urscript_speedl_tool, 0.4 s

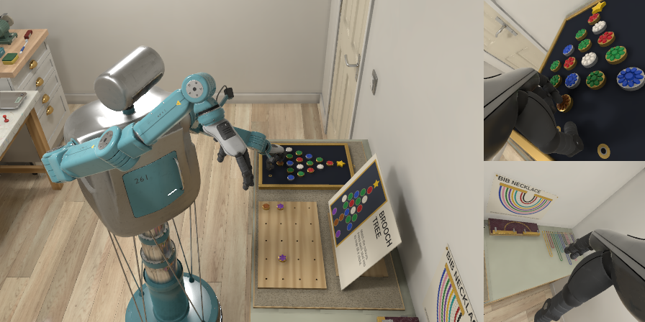R -39 766 851, 0 100 0, 61 0 -79, 96, tips 15 -12 123, 21 106 124, 4 106 125. L 117 1358 1535, 3 100 1, -70 3 -72, 22, tips 17 -20 107, 17 -71 105, 6 -44 74. Base. Camera 1386, -2 65 76, 100 3 0

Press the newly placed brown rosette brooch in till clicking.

speedl(in_tool([0.000, 0.000, 0.000, 0.00, 0.00, 0.00]), a=5) # right
rq_move(0) # right
set_thumb([0.000, 0.000, 0.000]) # right
set_index([0.000, 0.000, 0.000]) # right
set_middle([0.000, 0.000, 0.000]) # right
speedl(in_tool([0.016, 0.029, -0.073, -0.01, 0.00, 0.34]), a=5) # left
rq_move(189) # left
set_thumb([0.000, 0.000, 0.000]) # left
set_index([-0.003, -0.003, 0.004]) # left
set_middle([0.000, 0.000, 0.000]) # left
set_base([0.000, 0.000, 0.000])
